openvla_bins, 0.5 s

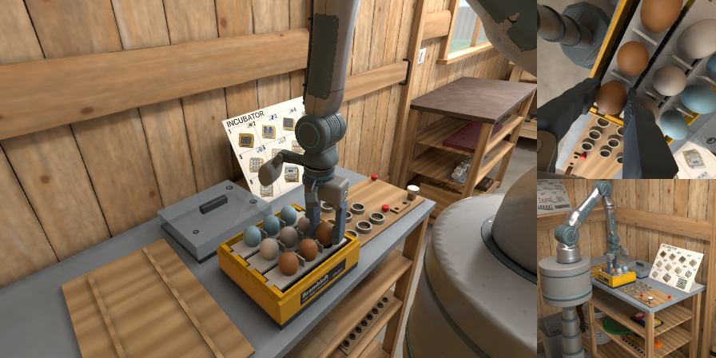R 113 121 726, 5 87 49, -81 -25 53, 41. Base. Camera 1420, -5 -87 -49

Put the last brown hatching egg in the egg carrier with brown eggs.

129 128 129 128 128 128 109 128 128 128
